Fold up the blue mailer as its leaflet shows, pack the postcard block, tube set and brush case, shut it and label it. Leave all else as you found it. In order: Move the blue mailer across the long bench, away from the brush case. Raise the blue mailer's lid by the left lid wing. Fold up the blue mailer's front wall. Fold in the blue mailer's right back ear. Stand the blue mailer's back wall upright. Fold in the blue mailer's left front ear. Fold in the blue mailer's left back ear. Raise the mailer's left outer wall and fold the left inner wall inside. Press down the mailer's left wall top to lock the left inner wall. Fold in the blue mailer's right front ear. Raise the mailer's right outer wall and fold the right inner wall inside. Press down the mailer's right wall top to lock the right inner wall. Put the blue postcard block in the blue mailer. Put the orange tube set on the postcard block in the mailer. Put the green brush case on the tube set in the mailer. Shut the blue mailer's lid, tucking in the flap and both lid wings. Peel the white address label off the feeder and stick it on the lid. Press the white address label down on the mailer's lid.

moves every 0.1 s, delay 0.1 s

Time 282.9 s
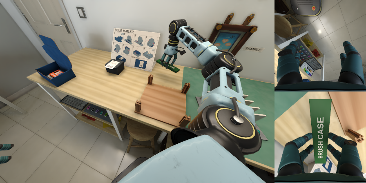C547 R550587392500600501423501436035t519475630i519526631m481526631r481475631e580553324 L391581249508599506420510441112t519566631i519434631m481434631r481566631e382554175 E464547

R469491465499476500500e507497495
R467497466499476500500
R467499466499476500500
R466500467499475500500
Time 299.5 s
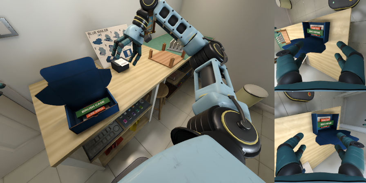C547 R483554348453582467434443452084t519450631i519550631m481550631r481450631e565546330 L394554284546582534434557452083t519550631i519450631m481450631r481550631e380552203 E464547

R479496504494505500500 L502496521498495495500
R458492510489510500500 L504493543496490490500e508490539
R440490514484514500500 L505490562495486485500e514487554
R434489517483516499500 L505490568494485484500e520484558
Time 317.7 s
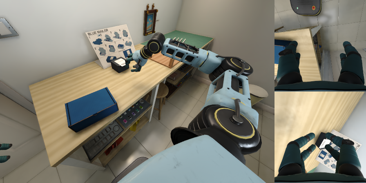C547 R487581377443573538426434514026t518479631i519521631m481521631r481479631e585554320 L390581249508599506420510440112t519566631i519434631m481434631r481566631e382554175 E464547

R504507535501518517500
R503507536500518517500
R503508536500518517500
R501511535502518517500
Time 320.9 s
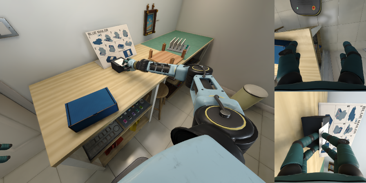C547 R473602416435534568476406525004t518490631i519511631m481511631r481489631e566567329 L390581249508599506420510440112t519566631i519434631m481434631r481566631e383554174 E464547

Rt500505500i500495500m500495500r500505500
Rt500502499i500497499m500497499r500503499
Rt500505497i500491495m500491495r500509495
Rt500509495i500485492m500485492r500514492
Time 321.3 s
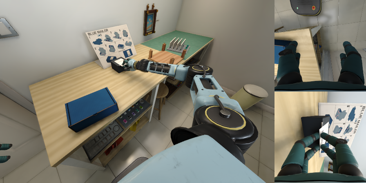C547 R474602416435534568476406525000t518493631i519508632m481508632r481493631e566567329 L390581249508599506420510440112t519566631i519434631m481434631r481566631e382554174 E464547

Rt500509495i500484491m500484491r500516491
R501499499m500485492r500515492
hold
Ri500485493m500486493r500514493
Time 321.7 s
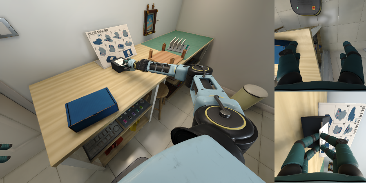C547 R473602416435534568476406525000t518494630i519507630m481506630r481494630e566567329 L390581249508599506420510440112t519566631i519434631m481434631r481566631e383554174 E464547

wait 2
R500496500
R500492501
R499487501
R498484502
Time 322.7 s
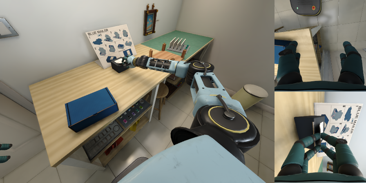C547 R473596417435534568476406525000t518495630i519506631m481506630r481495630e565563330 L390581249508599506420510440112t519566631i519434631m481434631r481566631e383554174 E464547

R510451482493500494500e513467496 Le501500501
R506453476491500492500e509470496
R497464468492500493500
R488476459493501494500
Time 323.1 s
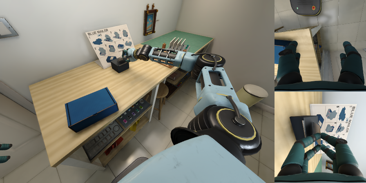C547 R475581413437542566471409530000t518495630i519506631m481506630r481495630e569553329 L390581249508599506420510440112t519566631i519434631m481434631r481566631e382554174 E464547

R481486452495502495500
R476491447496502496500
R474494445497502497500
R473495444497502497500
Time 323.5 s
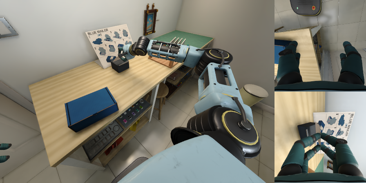C547 R470575399441550563466413537000t518495630i519506631m481506630r481495630e571549328 L390581249508599506420510440112t519566631i519434631m481434631r481566631e382553175 E464547

R474495444497502498500e485492505
R474495444497502498500e481491506
R474495445497502498500e479488506
R474496445496502497500
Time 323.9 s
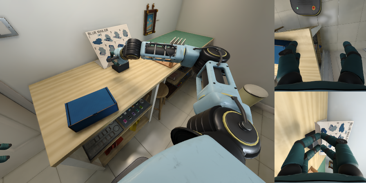C547 R461574381444554563464416540000t518495630i519506631m481506630r481495630e567547329 L390581249508599506420510440112t519566631i519434631m481434631r481566631e383554175 E464547

R474496445496502497500
R474496445496502497500
R474495445497502497500
R474495445497502497500t500507497i500485491m500485492r500512494
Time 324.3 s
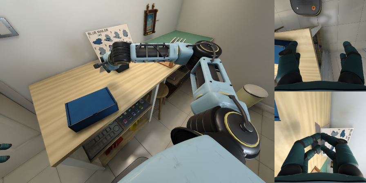C547 R453573363447558562463419545000t518495630i519506631m481506630r481495630e558544332 L390581249508599506420510440112t519566631i519434631m481434631r481566631e383554175 E464547

R474496444497502497500e455484501
R474496445497502498500
R475496445497502498500
R475496445497502498500
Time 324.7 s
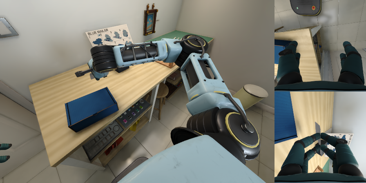C547 R444571345451562561461422549000t518495630i519506630m481506630r481495630e544539332 L390581249508599506420510440112t519566631i519434631m481434631r481566631e383554175 E464547

R475496445497502497500e449485489
R476496448497502497500
R483497462
R491498479498501499500
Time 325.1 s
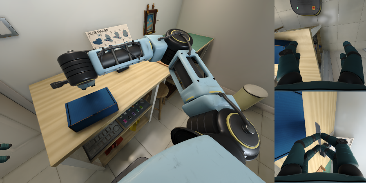C547 R436570327455566560460425552000t518495630i519506630m481506630r481495630e528535329 L390581249508599506420510440112t519566631i519434631m481434631r481566631e383554175 E464547

R498499493
hold
hold
hold
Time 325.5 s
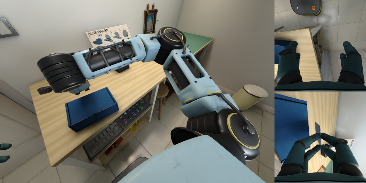C547 R433570322456567560460426554000t518495630i519506630m481506630r481495630e523534328 L390581249509599506420511440112t519566631i519434631m481434631r481566631e383554175 E464547

hold
hold
R502499501
hold
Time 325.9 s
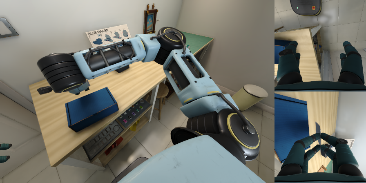C547 R433570322456567559460426554000t518495630i519506630m481506630r481495630e523534328 L390581249509599506420511440112t519566631i519434631m481434631r481566631e383554175 E464547

hold
hold
R510510497500501501500 L503500514500501501500
R519520494500503501500 L505501528
R526528493500504500500 L506501540499501501500
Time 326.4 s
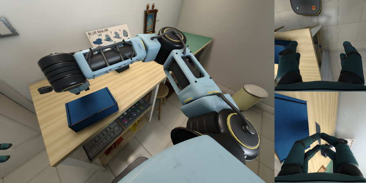C547 R434570322456567560460426554000t518495630i519506630m481506630r481495630e524534328 L390581250508599506420510441112t519566631i519434631m481434631r481566631e383554176 E464547

R527530493500504500500 L507501544499501501500
R520528493500503500500 L507501545499501502500e495499546
R513523494 L507502544500502502500e498497546
R507518494 L507502544500502502500
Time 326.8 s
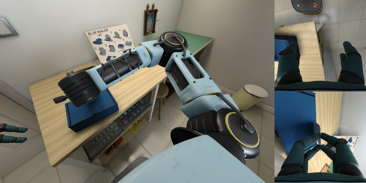C547 R441580319458567561463425555000t518495630i519506630m481506630r481495630e527538330 L392582264508600505419509441112t519566631i519434631m481434631r481566631e380554190 E464547

R505513494t500507497i500485492 L507502544500502502500
R505510494 L507502545
R505509494 L507502544500501502500
R506509493e499499500 L509502543500501502500
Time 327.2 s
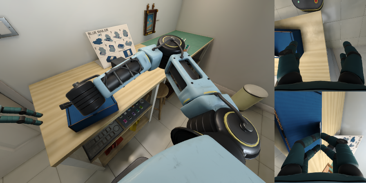C547 R443585317458567562463426556000t518495630i519506630m481506630r481495630e526540330 L393582278506600503418507443112t519566631i519434631m481434631r481566631e380553205 E464547

R506509493e497501499 L511504542500501502500
R505509493 L516507540
R505510493 L520509538
R504510494 L524511536
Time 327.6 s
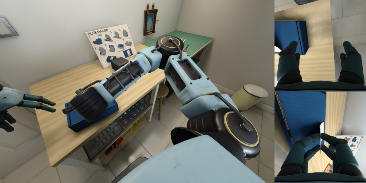C547 R445588315458567562463426556000t518495630i519506630m481506630r481495630e525540330 L396584292505600502417505444112t519566631i519434631m481434631r481566631e384553219 E464547

R504510495 L526512535
R503510496 L526513534
R503510496 L525512532
R503513496 L518508523
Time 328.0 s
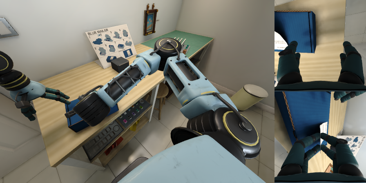C547 R446592314458567562463426556000t518495630i519506630m481506630r481495630e524542330 L404588304504600502417505444112t519566631i519434631m481434631r481566631e389553230 E464547

R503515496 L511504512
R502512496
hold
R501502498
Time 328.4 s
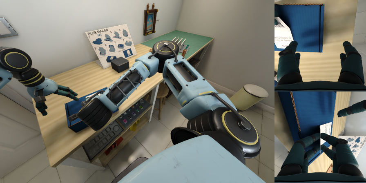C547 R446596313459567562463426556000t518495630i519506630m481506630r481495630e523544330 L408590310504600503417505444112t519566631i519434631m481434631r481566631e392554235 E464547

hold
R501500499
hold
hold
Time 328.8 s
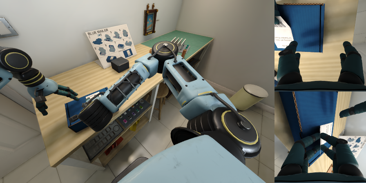C547 R446597312459567562463426556000t518495630i519506630m481506630r481495630e523545330 L408590310504600503417505444112t519566631i519434631m481434631r481566631e392554235 E464547

hold
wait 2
L511505506
L521512512e511501515
L527521516
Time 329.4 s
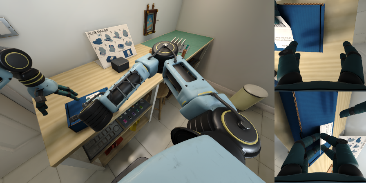C547 R446597313459567562463426556000t518495630i519506630m481506630r481495630e523545330 L409590311504600503417505444112t519566631i519434631m481434631r481566631e393554236 E464547

L526525515
L518524510
Rt500505498i500489495m500488494r500509496 L510519505
R500498500t500502499i500496498m500496498r500503498 L504515501
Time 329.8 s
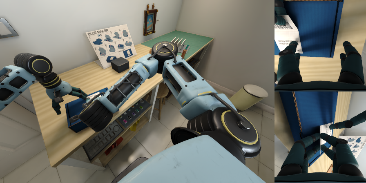C547 R446597312459567562463426556000t518495630i519506630m481506630r481495630e523545330 L417598316504600503417505444112t519566631i519434631m481434631r481566631e396557241 E464547

R500497500t500499500i500501500m500501500r500499500 L501513499
R500495501t500497500i500503500m500503500r500497500 L500510499
R499495501t500495500i500505500m500505500r500495500 Li500501500
R499495501t500482500i500517501m500517501r500482500 Lm500502501
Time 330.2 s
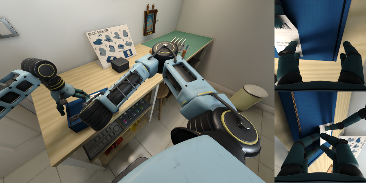C547 R446597313459567562463426556000t518492630i519507630m481507630r481492630e523545331 L417602316505600504417507444112t519566631i519432631m481432630r481566631e396559241 E464547

R499495501t500472500i500527501m500527501r500468499
R499495502t500468498r500467498 Li500503501m500503501
R500495501t500475497r500474496 Lm500504502
R501496500t500481497r500481497
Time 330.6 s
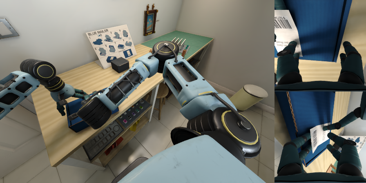C547 R445595314458566562463425555045t518468631i519529631m481529632r481468631e524544331 L417602316507600505417508445112t519566631i519432630m481432630r481566631e396559240 E464547

R502497499r500484498 Li500504502
R501498500t500488499 Lm500507503
R501498500t500495501i500498500m500498500r500495501 Li500505502
R501498500t500507502i500492499m500492499r500509502 Li500506502m500508503
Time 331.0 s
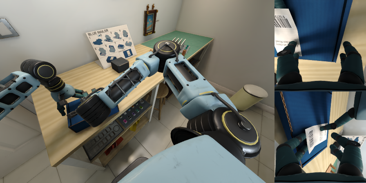C547 R445594315458566562464425555061t518458628i519535631m481535631r481458629e524544331 L418602316507600505417508445112t519566631i519432630m481430630r481566631e396559241 E464547

R500497500t500514502i500485498m500485498r500518501 Li500506503m500509504
R499496502t500516500i500483497m500483497r500522499 Li500506503m500509504
R499496503t500509500i500491498m500491498r500514499 Li500506503m500510504
R499496503t500508499i500493499m500493499r500511499
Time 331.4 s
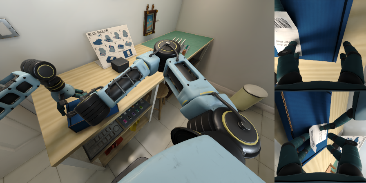C547 R445593315458567562463426556037t518469630i519523630m481523630r481470630e524543331 L417602317507600505417508445112t519566631i519433631m481431630r481566631e396559241 E464547

R500496501t500504500i500498501m500498501r500504500 Li500506502m500510504
R504496494i500500501m500500501 Li500507502m500511504
R508496488t500494501i500512502m500512502r500492501e498495498
R511495483t500488501i500518502m500518502r500486501e497493497
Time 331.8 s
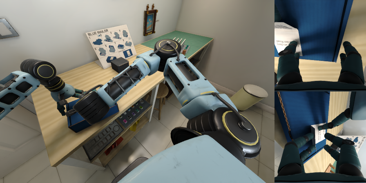C547 R445592315458567562463426556026t519476630i519518629m481518629r481478630e524543331 L417602317507600505417509445112t519566631i519433631m481432631r481566631e396559241 E464547

R511493483t500489501m500516501 Lm500511503
R511489483
R509486486 Lm500512504
R507489490
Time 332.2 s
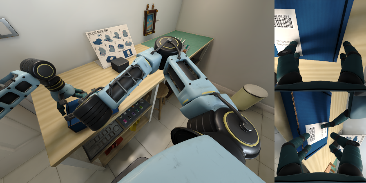C547 R448589311458567562463425555052t518465631i519534631m481533631r481466631e523540330 L417601317507600505417509445112t519566631i519434631m481432630r481566631e396559241 E464547

Lm500512504
R501498498
Lm500513504
hold
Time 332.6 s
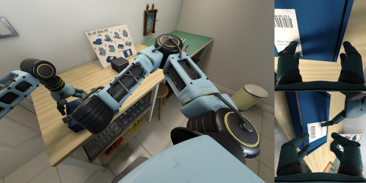C547 R450586307458567562463426556055t518464631i519536631m481536631r481465631e523539330 L418601317507600505417509445112t519566631i519434631m481433630r481566631e396559241 E464547

Lm500513505
Li500506503
hold
R498501500 Lm500514505
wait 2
Lm500514504
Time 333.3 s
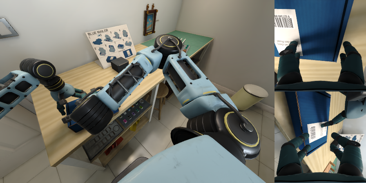C547 R450586307458567562463426556055t518464631i519536631m481536631r481465631e523539330 L418601317507600505417509445112t519566631i519434632m481433631r481566631e396559241 E464547

hold
Li500506502
Lm500514504
R499500502497500498500t500499500i500501500m500501500r500498500 L498500499i500506501
R497499505492501494500 L498490499m500515504
R495499507486502491500t500499500 L493480492497500503500
R494498508483502489500 L485472479498501502500m500511503e488486487
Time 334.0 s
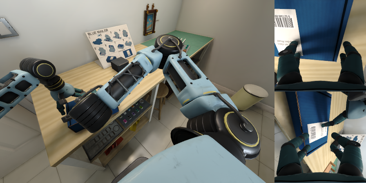C547 R449586308460570560461428558056t518464631i519536631m481536631r481464631e523539330 L417601317506600505417508445112t519566631i519436632m481437632r481566631e396558241 E464547

R494498507482502489500e504503502 L478468466499502502500i500497499m500499500e479486474
R494499507482502489500e502502501 L473468458500502501500i500495499m500490498e475487466
R493500509482501489500e500506501 L473470454499502501500m500489497
R492502512481501489500 L475473451499502500500m500491497e477489458
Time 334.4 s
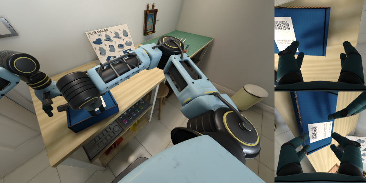C547 R448587310471584545455446571057t518463631i519536631m481537631r481463631e525540330 L412592308504600504416506446112t519566631i519437632m481443634r481566631e391554234 E464547

R492505515481501489500 L478475449e479486455
R491507515481500489500 L481477446e481487452
R491508516482500489500 L483477445e484490451
R491510515482500489500 L484477444e488487450
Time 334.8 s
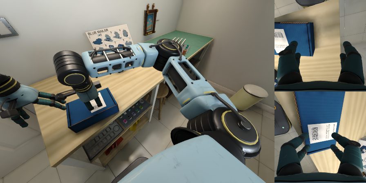C547 R445588314484595526450469581057t518463631i519536631m481537631r481463631e524543330 L404583292504600504415505447112t519566631i519434631m481435631r481566631e384550219 E464547

R491516515483500490500 L487481454e492488458
R492524513484500490500 L492488470
R495527510488500493500
R498523506493500496500
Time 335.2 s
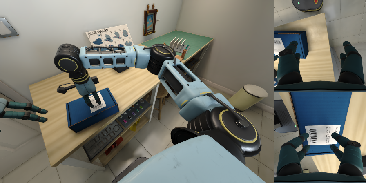C547 R442593319496600506447493585057t518463631i519536631m481537631r481463631e519547330 L399577277504600504415505447112t519566631i519434631m481434631r481566631e381547205 E464547

R500517503
R501512500
R501509499
hold
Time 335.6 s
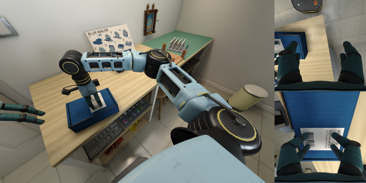C547 R441600320500600500447500585057t518463631i519536631m481537631r481463631e518551329 L399577276504600503415505447112t519566631i519434631m481434631r481566631e381547204 E464547

R501507500
hold
hold
hold
